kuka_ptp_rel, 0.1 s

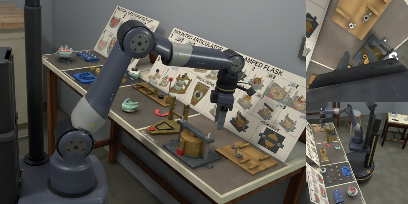R joints -3 33 64 0 83 18, 561 26 105, -1 0 -100, -26 -96 0, 50. Torso joints 361. Base. Camera -8 -1063 690, 26 88 -41, 97 -24 10

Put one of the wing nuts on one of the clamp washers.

PTP_REL {A1 0.52, A2 3.05, A3 -3.58, A4 -0.03, A5 0.47, A6 0.15}
